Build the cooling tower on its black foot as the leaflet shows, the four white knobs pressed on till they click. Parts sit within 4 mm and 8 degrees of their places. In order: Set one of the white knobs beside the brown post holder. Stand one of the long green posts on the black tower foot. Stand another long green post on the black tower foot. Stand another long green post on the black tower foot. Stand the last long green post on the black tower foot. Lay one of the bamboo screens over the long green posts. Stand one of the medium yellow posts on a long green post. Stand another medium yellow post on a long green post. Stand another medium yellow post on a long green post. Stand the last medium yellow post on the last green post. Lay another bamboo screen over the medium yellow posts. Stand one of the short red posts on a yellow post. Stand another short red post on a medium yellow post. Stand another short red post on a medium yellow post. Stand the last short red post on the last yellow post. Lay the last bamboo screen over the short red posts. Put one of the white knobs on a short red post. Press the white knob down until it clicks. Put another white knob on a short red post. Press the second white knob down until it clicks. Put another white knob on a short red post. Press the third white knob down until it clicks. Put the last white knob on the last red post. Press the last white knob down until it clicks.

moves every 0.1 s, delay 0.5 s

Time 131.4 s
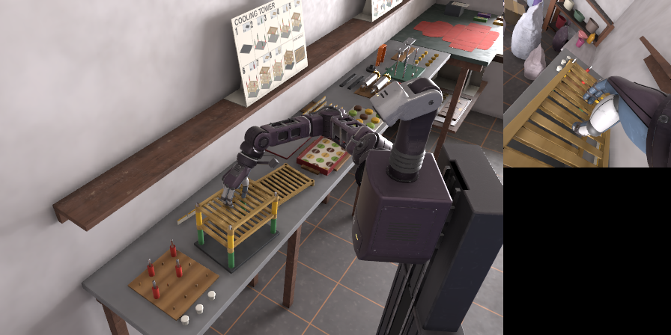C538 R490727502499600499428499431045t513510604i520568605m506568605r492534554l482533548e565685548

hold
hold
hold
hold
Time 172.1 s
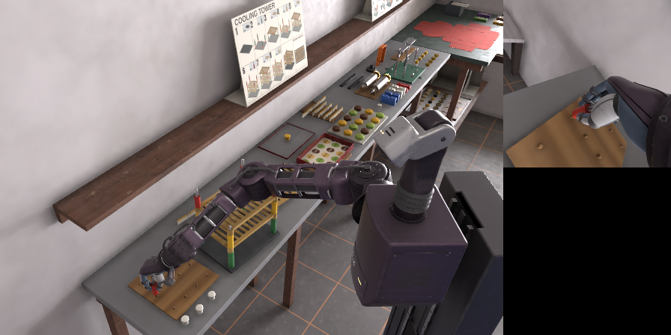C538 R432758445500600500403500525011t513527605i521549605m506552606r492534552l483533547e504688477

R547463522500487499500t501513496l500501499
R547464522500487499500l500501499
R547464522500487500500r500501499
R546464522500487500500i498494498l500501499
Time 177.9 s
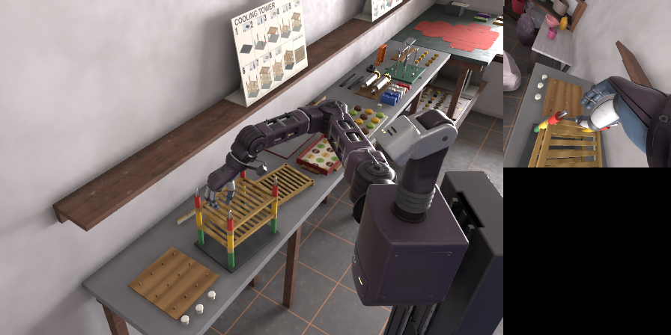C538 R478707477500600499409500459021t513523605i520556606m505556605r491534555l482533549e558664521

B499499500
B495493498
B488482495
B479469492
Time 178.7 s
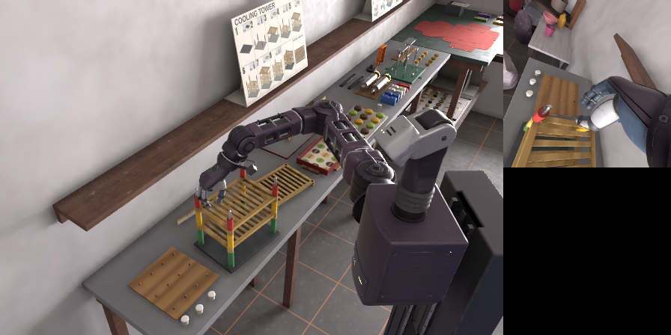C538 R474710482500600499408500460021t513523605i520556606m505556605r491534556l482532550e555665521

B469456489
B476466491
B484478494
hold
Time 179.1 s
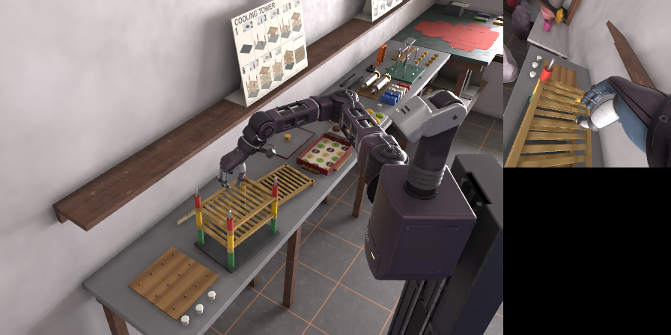C538 R489710504500600499407499463021t513523605i520556606m505556605r491534556l482532550e569665538

hold
hold
hold
hold
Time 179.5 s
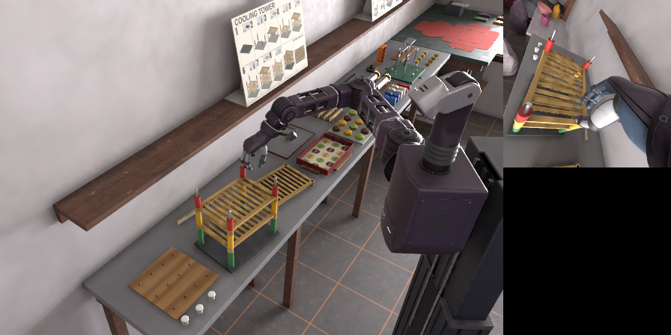C538 R505710524500600498406499465021t513523605i520556606m505556605r491534556l482532550e586665556

hold
hold
hold
hold
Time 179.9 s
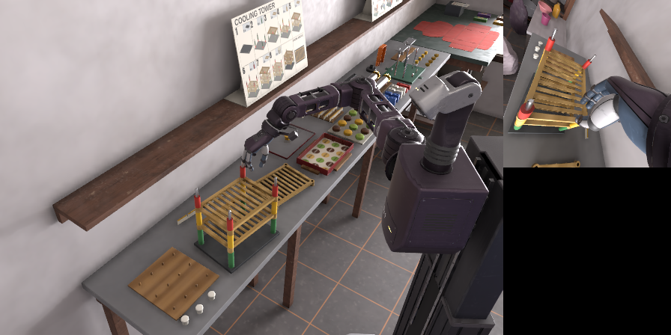C538 R504710523500600499406500465021t513523605i520556606m505556605r491534556l482532550e587665559

hold
hold
R501497501500496500500t500495500i500505500m500505500
R504495504500492500500t500487500i500513500m500513500
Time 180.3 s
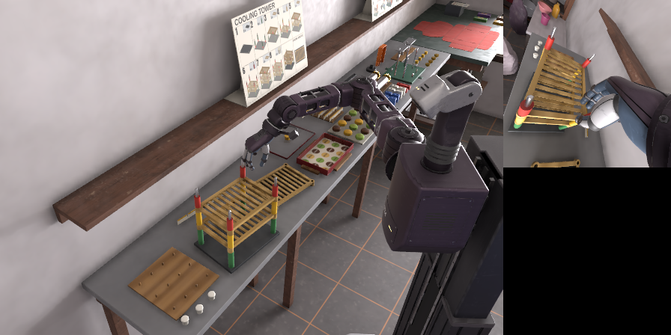C538 R505710525500600499406500466021t513523605i520556606m505556605r491534556l482532550e588665559

R511497518501490500500
R520502533501491500500
R526510544500494500500
R528516547500496500500
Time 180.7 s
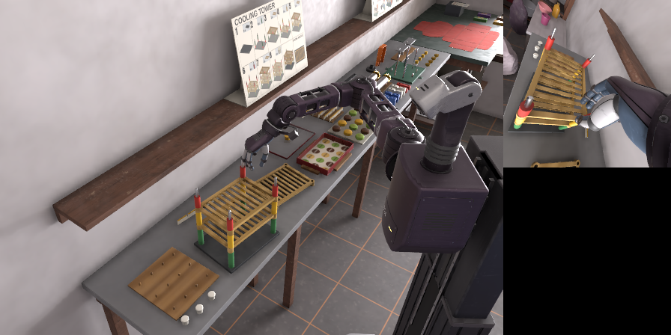C538 R505710524500600499406500465021t513523605i520556606m505556605r491534556l482532550e588665559

R527524545500496500500
R526529542501495500500
R524533539501494500500
R523537538501493500500
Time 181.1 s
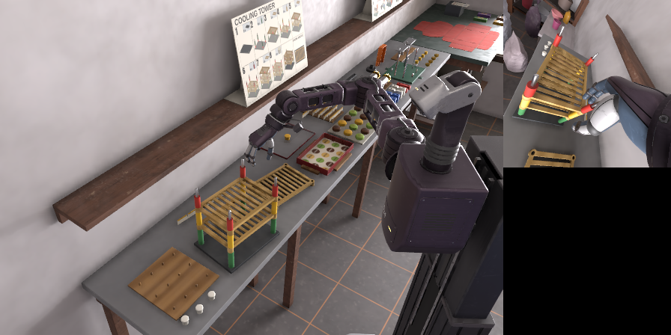C538 R510710533500600500411500454046t513511605i520569606m505569605r491534556l482532550e593665559

R520540536501492500500
R517543533501492500500
R513546529501491500500
R510547524501492500500
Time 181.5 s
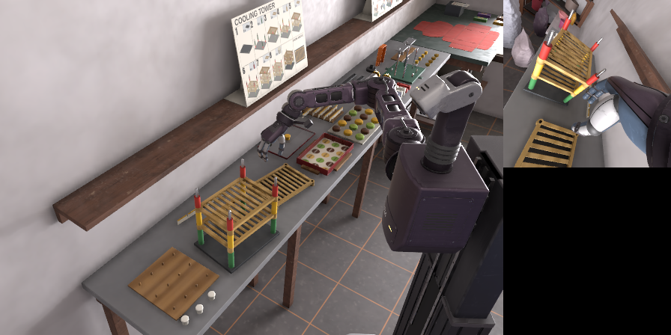C538 R520719550500600499414500450047t513510605i520569606m505569605r491534556l482532550e603665559

R506543517501493500500
R503536511501494500500
R501526505501495500500
R500518502
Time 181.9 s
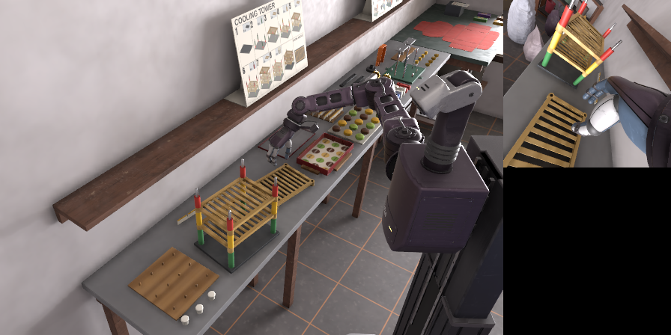C538 R527735564500600499419500441047t513510605i520569606m505569605r491534556l482532550e603666559

R500510500501498500500
R500505499
R500502498500499500500
hold
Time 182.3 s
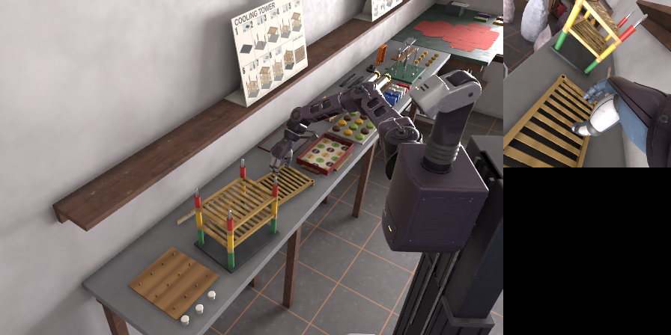C538 R530750570500600500425500434047t513510605i520569606m505569605r491534556l482532550e593670559

hold
hold
hold
hold
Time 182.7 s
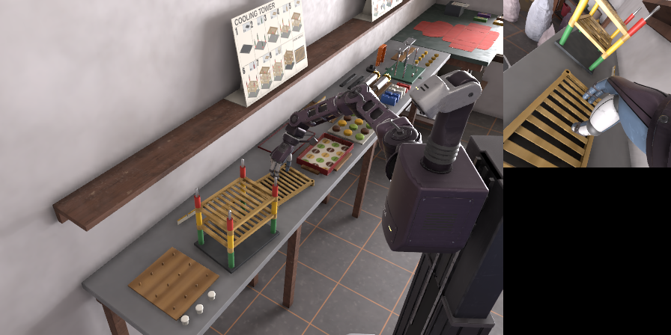C538 R530754571500600500426500432047t513510605i520569606m505569605r491534556l482532550e589672558

hold
R500498499
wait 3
R501510499
R501520499500500501500
R501525499
R500523500
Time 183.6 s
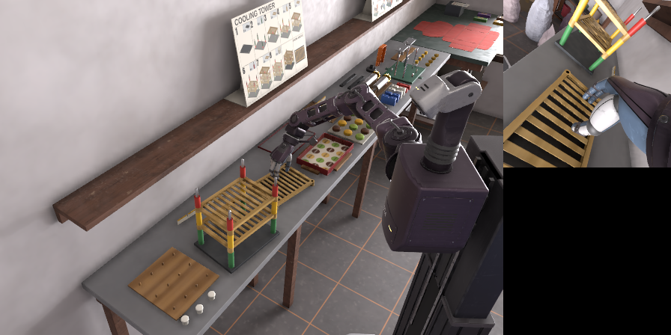C538 R529754571500600500426500432047t513510605i520569606m505569605r491534556l482532550e589672558

R500519499
R501515499
R501508499
hold
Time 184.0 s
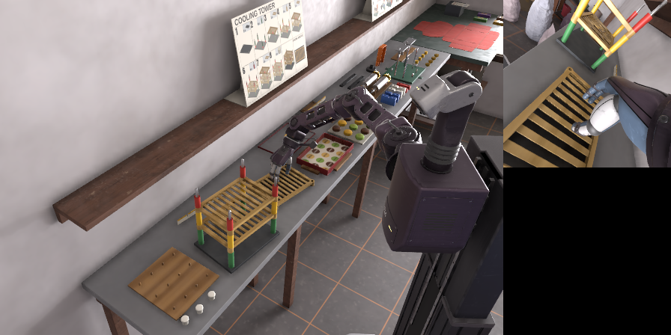C538 R530758571500600500426500432047t513510605i520569606m505569605r491534556l482532550e587674558

hold
R500500499t500499500
hold
Rt500501500i500496500m500495500
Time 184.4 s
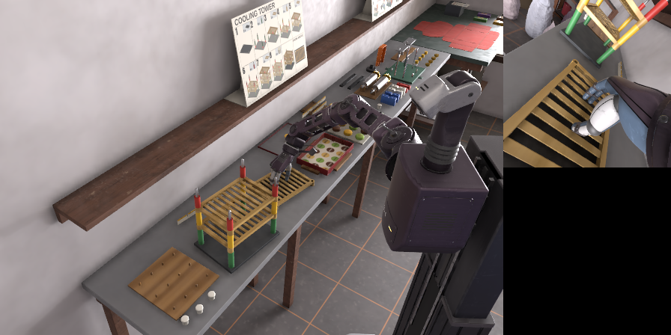C538 R530766571499600500426499432047t513510605i520569606m505569605r491534556l482532550e584680556

hold
Ri500500499m500498500
Rt500509499i499498499m500498499r500500499
R501499499r500500498l501501499
Ri500496500m500497499l501501498
Rt501508499i500496500m500496499r500500498
Rt501507500i500495500m500495500
Rt501508499m500494499r500500498l500500499
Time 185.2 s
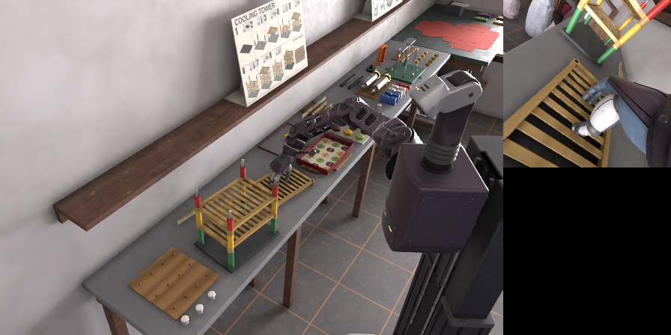C538 R530767571499600500426499432045t513510605i520568605m505567606r491534556l482532550e584681556

Rt501509499i500496500l500500499
Rt501510498i500496500m500494499l500500499
Rt501511498i500495500m500493499r500501499l500500499
Rt501513497i500495499m500492498r500501499
hold
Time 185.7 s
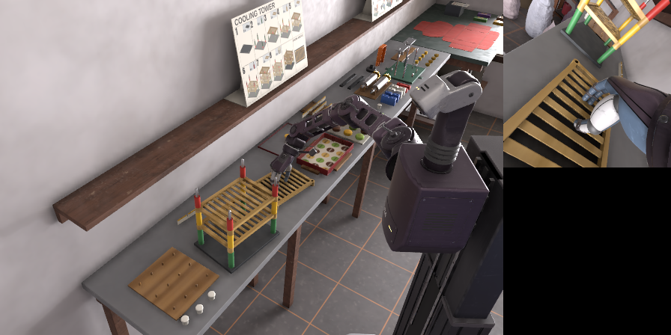C538 R530766571499600500426499432036t512516604i520564605m505566605r491534553l482533548e584680556

Rt501515497i499493499m500491498r500500499l500501499
Rt501516497i499493499r500500498
Rt501518496i499492499m500490498e502505499
R500500499
R500499499t502520495i499491498m500489497l501500499
R500498499500500500500t502521494
Rt502522494i499490498m499488497r500501499
R500496498t502524493m499487496l500500499
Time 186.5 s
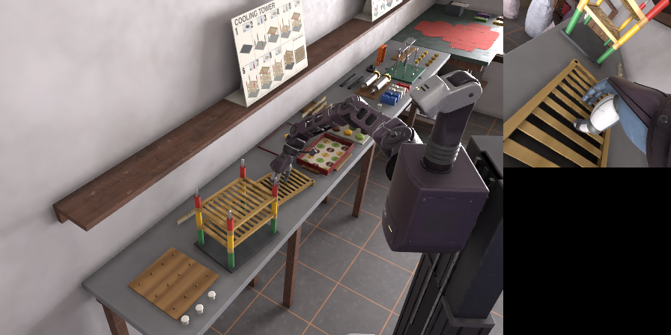C538 R530766571499600500426499432036t513516604i520564605m505566605r492535550l482534546e584680556

R500492498
R500485498t503526492i499488498m499486496r500500499
R500473499
R500460499t504528491i499487497m499485495r500500499l500501499
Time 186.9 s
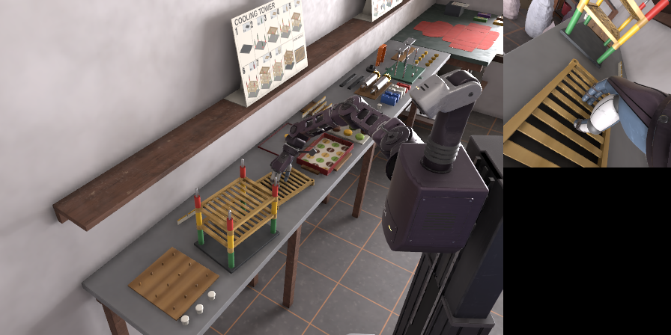C538 R530766571499600500426499432036t512516604i520563605m506566605r492535549l482534545e585681556

R500450499
R500445498
R499444497
R497444494
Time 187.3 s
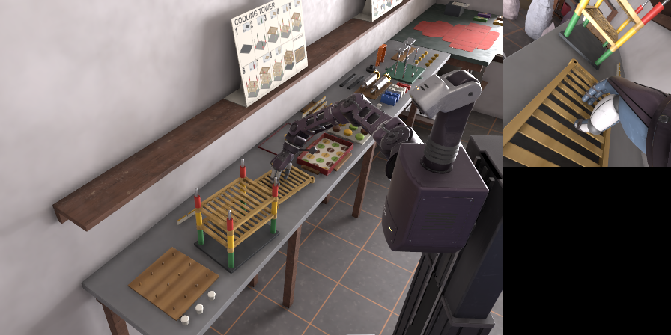C538 R530764571499600500426499432035t511516604i520563605m505566605r492536549l482534544e587679557

R493445490
R490447485
R486449480499499500500
R483452476
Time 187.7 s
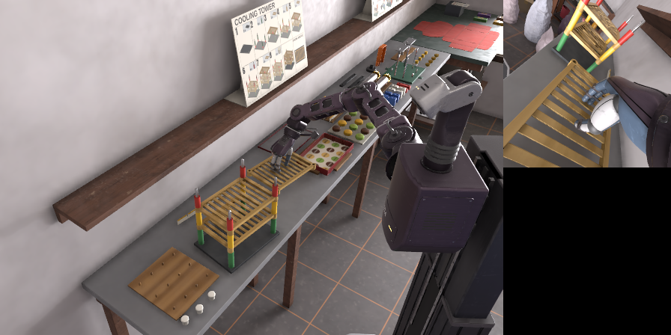C538 R530744571499600500426499432035t511516604i519563605m505565605r492536548l482535543e594670559

R480456471500499500500
R477460468500499500500
R475465463500498500500
R473470459
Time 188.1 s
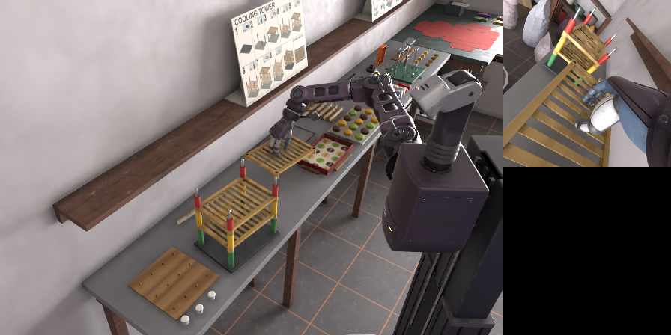C538 R528726568499600500426499432035t511516604i519563605m505565605r492536548l482535543e601664559

R473478455500498500500
R473484453
R473489451500498500500
R473492451500498500500
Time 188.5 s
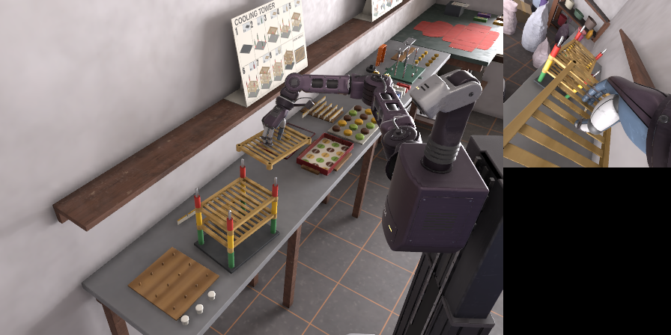C538 R519708557499600500427499431035t511516604i519563605m505565605r492536548l482535543e600663559

R474494450500498500500e466504493
R473494450500498500500e464502491
R472495451500498500500
R469496455
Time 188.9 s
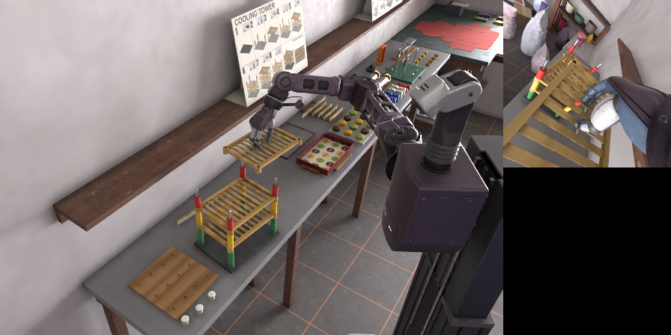C538 R509700540500600500429500430035t511516604i519563605m505565605r492536548l482535543e591665559

R467499464
R468502473499499501500
R476506484
R485507491
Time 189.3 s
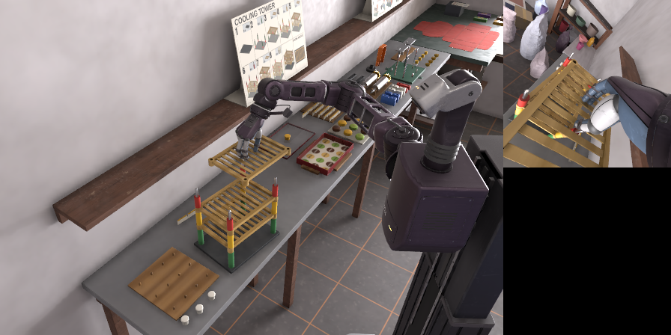C538 R499698522500600500431500428035t511516604i519563605m505565605r492536548l482535543e578667556

R494507497
R499505498
hold
hold
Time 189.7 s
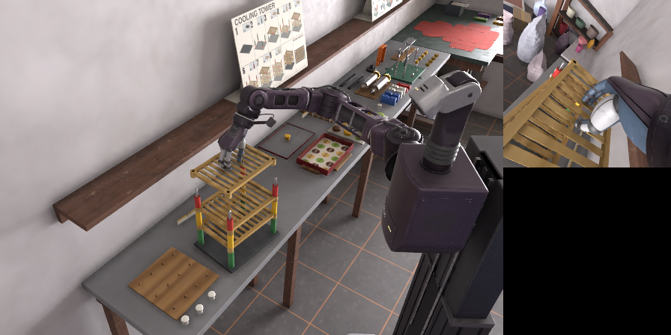C538 R486698509500600500432500427035t511516604i519563605m505565605r492536548l482535543e562669550

hold
hold
hold
hold
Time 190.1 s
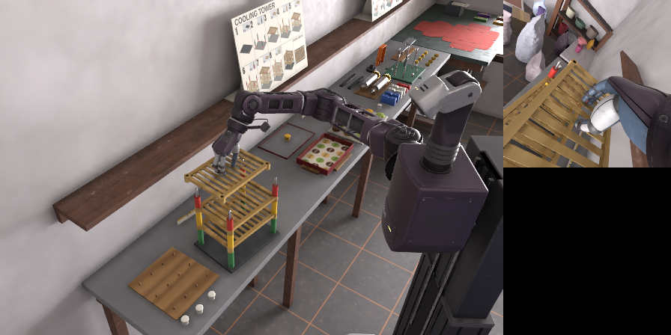C538 R483701508500600499432499427035t511516604i519563605m505565605r492536548l482535543e559670548

R502499499
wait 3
R507500493500501499500
R514501487500502499500
R518502484500503500500
R517502486500503500500
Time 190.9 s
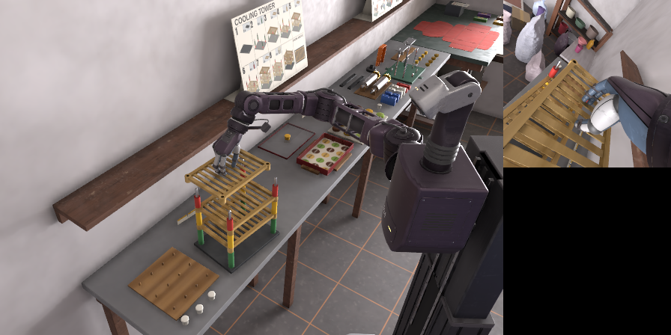C538 R484701508499600500432499427035t511516604i519563605m505565605r492536548l482535543e559670548

R511503490
R505505495
R501506498
R500506499
R501505499
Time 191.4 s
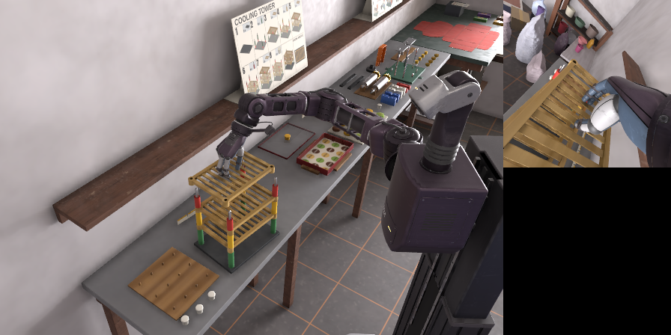C538 R487701505500600500430500428035t511516604i519563605m505565605r492536548l482535543e561670549

R501506499
R501508499
R501511499
R501512499
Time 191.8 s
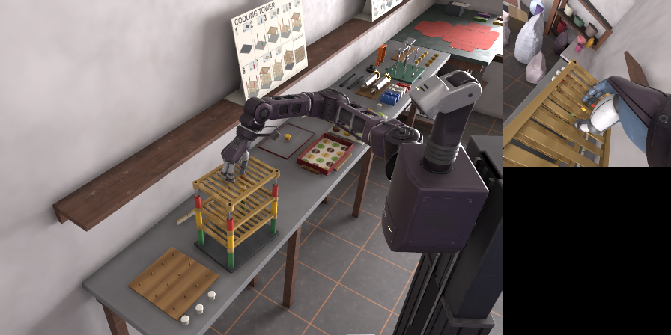C538 R490703503500600499429500429035t511516604i519563605m505565605r492536548l482535543e563671550

R501513499
R501511498
R501509498
hold
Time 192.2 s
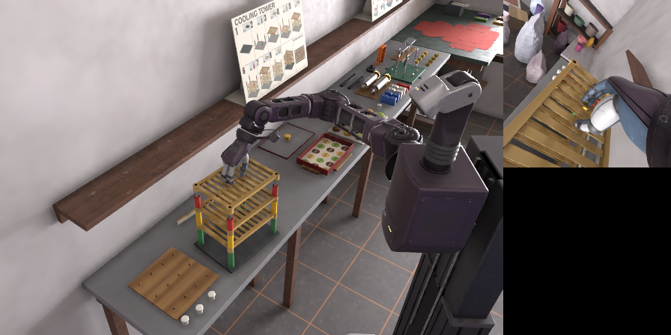C538 R490706503500600499429500429035t511516604i519563605m505565605r492536548l482535543e563672550

R501502499
hold
hold
Rt504525492i499489497m500487496
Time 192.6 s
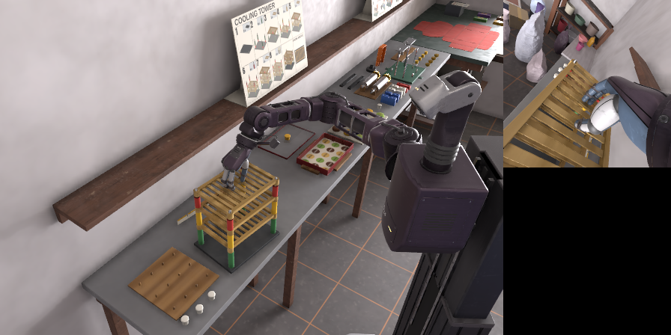C538 R490711503500600499429500429035t511516604i519563605m505565605r492536548l482535543e564674550

Rt503514497i500496499m500493498r500499502l500500501
Rt502500500i500502500m500500499r500498506l500499503
Rt502495500i500505500m500502500r500499504l501498504
Rt502494500i500505500m500502500l500499503
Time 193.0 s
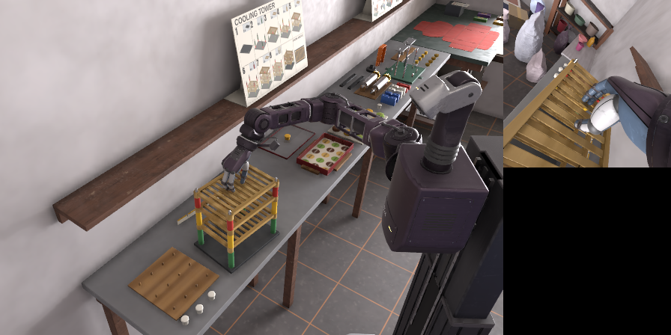C538 R490712502500600499429499429035t511516604i519563605m505565605r492536548l482535543e564674550

Rt502493500i500505500r500500502
Rt501494500l500500501
Rt501495500i500500501l500500502
R500495498500503500500t500505500i500495500m500495500r500500502l501499503
R498488495500507500500m500500501
R492480485500513500500i500495500m500501500e490489496
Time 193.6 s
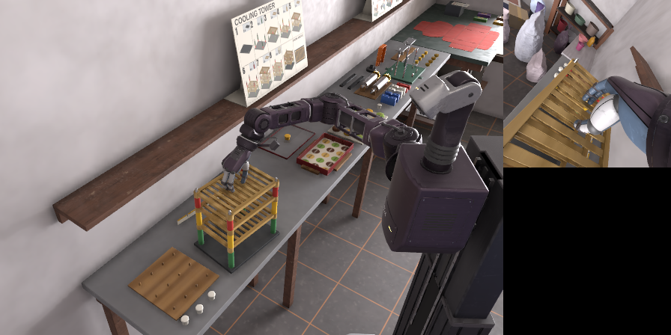C538 R490712502500600499429500429039t512514604i520566605m505567605r492534552l482534547e564674550

R482477470500517500500t499505500i500496500e476490487
R476479456500519500500t500501500i501500500m500498500
R475486447500520500500t500505500i500498500m500495500r500500499l500500499
R480493442501521501500t500502500r500500501l501500500
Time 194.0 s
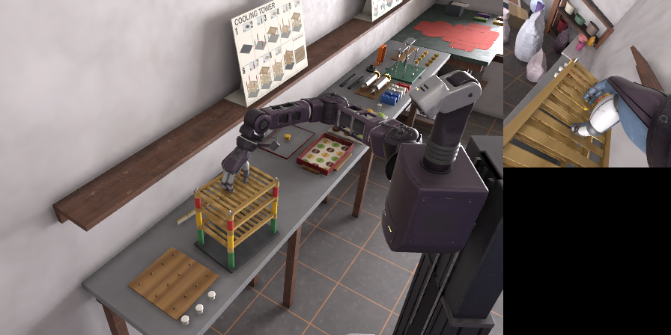C538 R490712502501600499429500430045t513509604i520567606m505567605r492534554l482533549e564674550

R486501440501522501500t500499500i500499500m500499500r500500501l500500501e461493465
R491505440500522501500t500504499i500497499m500498499r500500499l500500499e463486462
R493508441500522500500t500499500i501500500m499500500r500500499l499500500e464478458
R493510444500522500500t500504500i500498500m500498500l500500499
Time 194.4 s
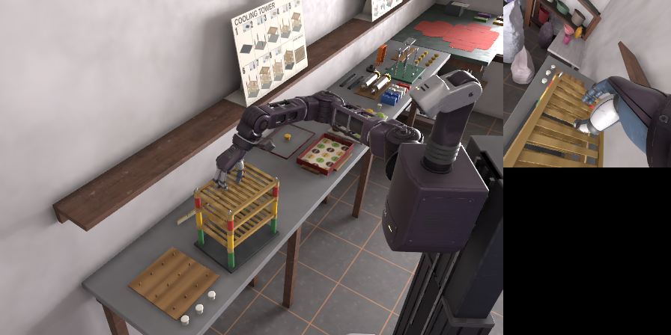C538 R484705493501600499416500445036t513516604i520562605m505567605r492534555l482533550e556671546

R491515447500522500500t500507499i499497500m500496500r500500498l500500498
R490525454500520500500t501511498i499494499m500494499l501500498
R491539463500517500500t500497500i500502500m500499500r500500501l500500501
R494552474500512500500e485488462
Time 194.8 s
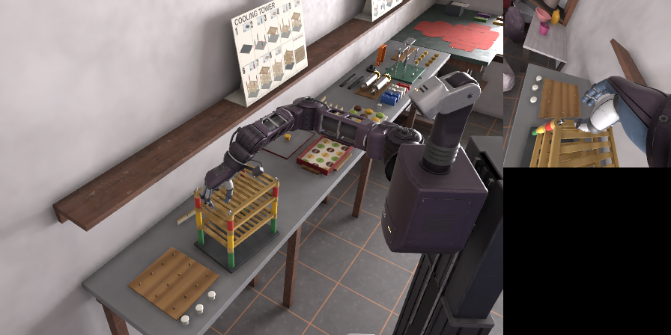C538 R478704472500600500404500470032t513518604i520561605m505563605r492534556l482533550e540669532

R498560485500507501500e489481470
R499560496500504501500e494496479
R502565499e498532487
R501560500e501541491
